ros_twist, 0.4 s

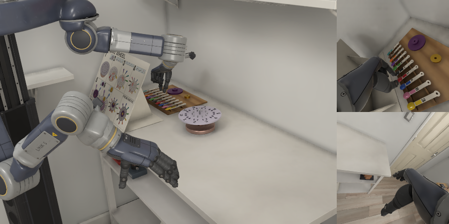R 568 -68 1009, 1 13 -99, 77 63 9, 96, tips 15 -12 123, 21 106 124, 4 106 125, -13 107 122, -28 104 102. L 32 667 889, -6 -17 -98, 92 -38 1, 6, tips 15 -32 124, 15 -62 125, 6 -44 74, -10 -40 66, -21 -39 60. Base. Camera 1067 -600 1496, -57 71 -41, 80 60 -7

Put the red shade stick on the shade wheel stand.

right_twist: {linear: {x: 0.000, y: 0.000, z: 0.000}, angular: {x: 0.00, y: 0.00, z: 0.00}}
right_gripper: {position: 0.096}
right_thumb: {thumb_x: 0.000, thumb_y: 0.000, thumb_z: 0.000}
right_index: {index_x: 0.000, index_y: 0.000, index_z: 0.000}
right_middle: {middle_x: 0.000, middle_y: 0.000, middle_z: 0.000}
right_ring: {ring_x: 0.000, ring_y: 0.000, ring_z: 0.000}
right_little: {little_x: 0.000, little_y: 0.000, little_z: 0.000}
left_twist: {linear: {x: -0.026, y: 0.013, z: -0.101}, angular: {x: 0.01, y: 0.01, z: 0.02}}
left_gripper: {position: 0.006}
left_thumb: {thumb_x: 0.000, thumb_y: 0.000, thumb_z: 0.000}
left_index: {index_x: 0.000, index_y: 0.000, index_z: 0.000}
left_middle: {middle_x: 0.000, middle_y: 0.000, middle_z: 0.000}
left_ring: {ring_x: 0.000, ring_y: 0.000, ring_z: 0.000}
left_little: {little_x: 0.000, little_y: 0.000, little_z: 0.000}
cmd_vel: {linear: {x: 0.000, y: 0.000}, angular: {z: 0.000}}
